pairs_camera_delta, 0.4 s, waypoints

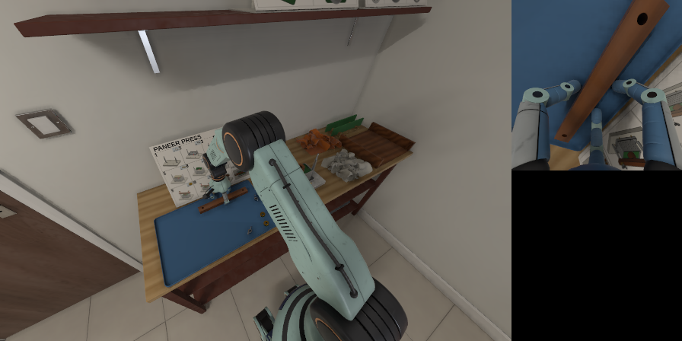R -162 133 840, -1 70 71, -50 -62 60, 54, tips 0 -36 146, 30 17 147, -30 17 147. Base. Camera 712, 0 -70 -71

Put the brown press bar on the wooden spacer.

position x=+0 y=+0 z=+0 grip=-25 thumb thumb_x=+0 thumb_y=+3 thumb_z=+0 index index_x=-16 index_y=-9 index_z=+0 middle middle_x=+11 middle_y=-6 middle_z=+0 | base forward=+0 left=+0 turn_left=+0.0
